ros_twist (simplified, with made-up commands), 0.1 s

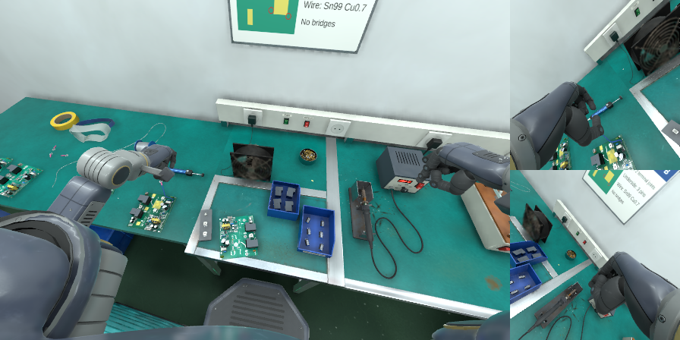R 409 -311 312, 19 8 -98, 89 41 20, 0, tips 21 44 80, 17 46 124, 6 43 74, -10 40 66, -22 39 60. L 418 340 170, 11 6 -99, -99 1 -11, 4, tips 18 -32 106, 19 -59 107, 6 -44 73, -10 -40 65, -21 -39 59. Base. Head 10 54. Camera 104 13 680, 58 10 -81, 17 -98 0

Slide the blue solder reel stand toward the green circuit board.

right_twist: {linear: {x: 0.000, y: 0.000, z: 0.000}, angular: {x: 0.00, y: 0.00, z: 0.00}}
right_gripper: {position: 0.000}
right_thumb: {thumb_x: 0.000, thumb_y: 0.000, thumb_z: 0.000}
right_index: {index_x: 0.000, index_y: 0.000, index_z: 0.000}
right_middle: {middle_x: 0.000, middle_y: 0.000, middle_z: 0.000}
right_ring: {ring_x: 0.000, ring_y: 0.000, ring_z: 0.000}
right_little: {little_x: 0.000, little_y: 0.000, little_z: 0.000}
left_twist: {linear: {x: 0.059, y: 0.179, z: 0.025}, angular: {x: -0.06, y: 0.00, z: 0.69}}
left_gripper: {position: 0.003}
left_thumb: {thumb_x: 0.003, thumb_y: 0.001, thumb_z: 0.010}
left_index: {index_x: 0.003, index_y: -0.030, index_z: 0.008}
left_middle: {middle_x: -0.010, middle_y: 0.001, middle_z: 0.006}
left_ring: {ring_x: 0.000, ring_y: 0.000, ring_z: 0.000}
left_little: {little_x: -0.001, little_y: 0.002, little_z: 0.017}
cmd_vel: {linear: {x: 0.000, y: 0.000}, angular: {z: 0.00}}
head: {pan: 0.00, tilt: 0.00}
